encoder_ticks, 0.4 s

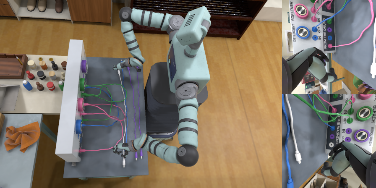R joints 90 36 -123 127 59 -112 128, 385 -161 116, 28 -57 -77, 89 46 -1, 14, tips 14 20 91, 14 58 92, 5 36 62. L joints 75 101 -121 126 0 -49 85, 379 466 148, 28 55 -79, -90 44 -2, 14, tips 14 -20 90, 14 -58 91, 5 -37 62. Torso joints 327. Base. Camera 413 654 1382, -13 -42 -90, -99 5 12
3070,2453,652,3495,2714,777,3508,14,14,20,91,14,58,92,5,36,62,2905,3197,670,3481,2050,1491,3019,14,14,-20,90,14,-58,91,5,-37,62,327,0,0,2048

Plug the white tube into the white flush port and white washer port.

2988,2381,654,3390,2788,702,3617,14,14,21,91,14,59,91,5,36,62,2787,3055,685,3415,2174,1231,3244,15,14,-20,90,14,-58,91,5,-37,62,326,0,0,2048
